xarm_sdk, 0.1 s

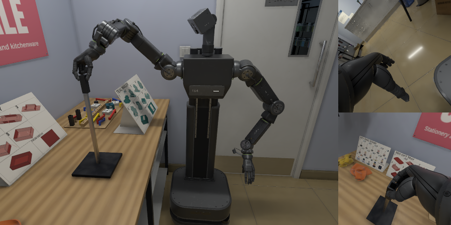R 511 -498 1209, 44 9 -89, 8 -100 -6, 17, tips 14 24 104, 18 54 105, 3 53 104, -8 34 56, -18 33 50. L 171 269 493, 0 0 -100, -100 0 0, 81, tips 13 10 103, 18 -89 104, 3 -90 105, -11 -90 102, -24 -88 86. Base. Camera 1235 -91 1386, -91 -10 -39, -10 99 -2
right.set_servo_cartesian([511.3, -497.8, 1208.5, -176.1, -26.7, 2.7])
right.set_gripper_position(182)
right.move_thumb(14.3, 23.6, 104.5)
right.move_index(18.2, 53.8, 105.3)
right.move_middle(2.9, 53.2, 104.4)
right.move_ring(-8.4, 33.8, 55.7)
right.move_little(-18.1, 32.6, 50.4)
left.set_servo_cartesian([170.6, 268.5, 493.2, 179.9, -0.1, -90.0])
left.set_gripper_position(850)
left.move_thumb(12.6, 10.4, 103.3)
left.move_index(17.7, -89.0, 104.3)
left.move_middle(3.4, -89.5, 105.3)
left.move_ring(-10.6, -90.1, 102.1)
left.move_little(-23.7, -87.9, 85.7)
base.move(0.0, 0.0, 0.0)

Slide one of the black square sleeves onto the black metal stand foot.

right.set_servo_cartesian([511.1, -497.7, 1201.3, -176.1, -26.7, 2.7])
right.set_gripper_position(26)
right.move_thumb(14.4, 36.9, 100.6)
right.move_index(17.7, 47.1, 103.5)
right.move_middle(3.2, 48.5, 103.2)
right.move_ring(-8.5, 33.1, 55.8)
right.move_little(-17.7, 33.3, 50.4)
left.set_servo_cartesian([170.7, 268.2, 493.3, 179.9, -0.1, -90.0])
left.move_thumb(12.6, 10.3, 103.3)
